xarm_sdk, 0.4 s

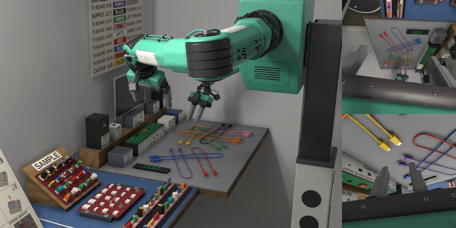R 464 -380 121, 19 45 -87, -92 40 0, 36. L 377 307 390, 3 -51 -86, 99 -11 9, 110. Base. Camera -226 1705 803, 34 -89 -29, -93 -36 1
right.set_servo_cartesian([464.5, -379.5, 121.3, 179.8, 29.5, -113.4])
right.set_gripper_position(278)
left.set_servo_cartesian([376.8, 306.5, 389.6, 173.9, 30.1, 80.9])
left.set_gripper_position(850)
base.move(0.0, 0.0, 0.0)

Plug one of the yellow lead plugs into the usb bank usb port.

right.set_servo_cartesian([513.1, -382.0, 80.5, 179.9, 30.0, -91.6])
right.set_gripper_position(247)
left.set_servo_cartesian([377.1, 306.4, 389.4, 173.9, 30.1, 80.9])
